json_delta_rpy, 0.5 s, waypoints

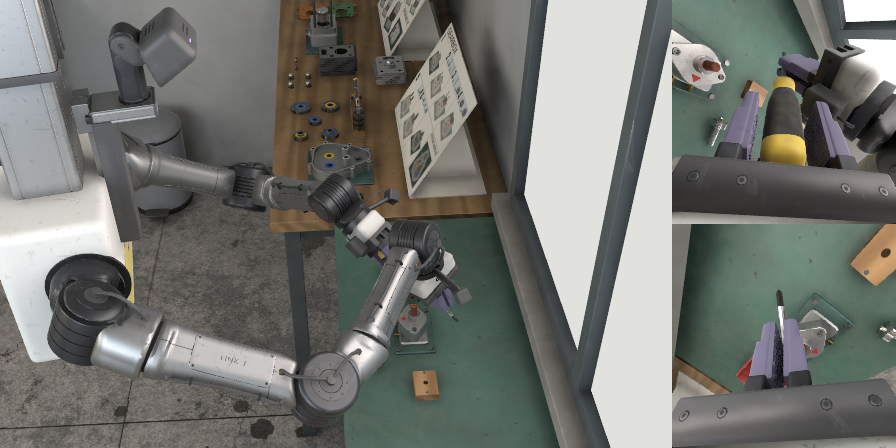R 649 -96 142, 32 2 -95, -80 -53 -28, 5. L 582 -24 195, 59 -57 -57, 14 -62 77, 44. Base. Camera 249 -1225 1280, 14 77 -62, 98 -21 -4

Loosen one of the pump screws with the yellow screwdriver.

{"right": {"position": {"x": 0.7, "y": 0.1, "z": -0.1}, "rotation": {"roll": 0.1, "pitch": 0.0, "yaw": 0.0}, "grip": 0.00}, "left": {"position": {"x": -0.7, "y": -0.3, "z": 0.5}, "rotation": {"roll": 0.0, "pitch": 0.0, "yaw": -0.5}, "grip": 0.04}, "base": {"forward": 0.1, "left": 0.6, "turn_left": 0.0}}
